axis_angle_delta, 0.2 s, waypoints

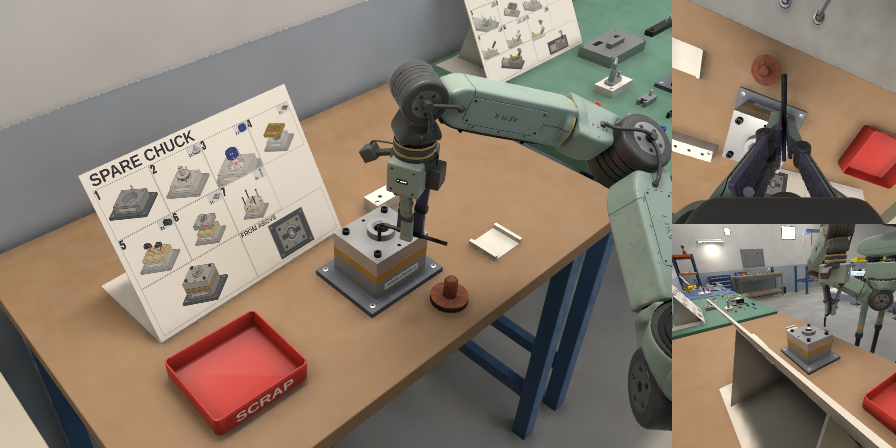R 664 73 167, 0 -1 -100, -37 93 -1, 4. Base. Camera 81 730 880, 59 -51 -63, -66 -75 -1

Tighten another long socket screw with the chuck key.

position: 1.4 -2.3 0.1; rotation: 0.01 0.01 1.00 15.9; gripper: 0.0
